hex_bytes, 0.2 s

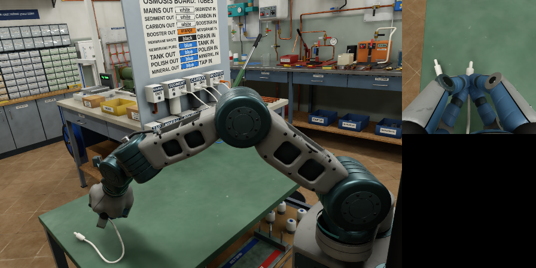R -304 465 692, -42 77 47, 89 46 4, 0, tips 0 -8 160, 10 0 160, 0 11 158, -12 0 158. Base. Camera 538, -3 34 94, 100 8 0

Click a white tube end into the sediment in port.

9F68E270F7DC74780CFFF8007DD81883280082680083C8267C680081A800800800
